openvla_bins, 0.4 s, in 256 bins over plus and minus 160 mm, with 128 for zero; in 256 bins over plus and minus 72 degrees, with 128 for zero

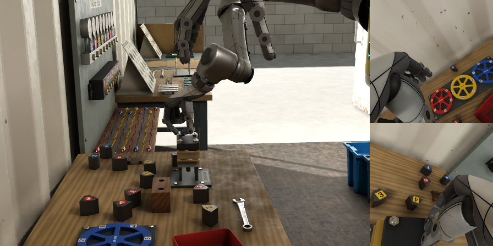R -14 30 1377, 2 97 24, -88 -10 46, 0, tips 18 39 122, 19 62 123, 7 47 75, -11 44 67. L 62 -104 727, 2 97 25, 100 -2 1, 104, tips 9 10 133, 25 -112 135, 6 -113 135, -11 -113 131. Base. Camera 1349, -2 -97 -25

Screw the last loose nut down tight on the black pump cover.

129 127 127 129 169 139 0 128 128 128 128 128 128 128 128 128 128 128 128 128 128 127 128 128 128 255 128 128 128 128 128 128 128 128 128 128 128 128 128 128 128
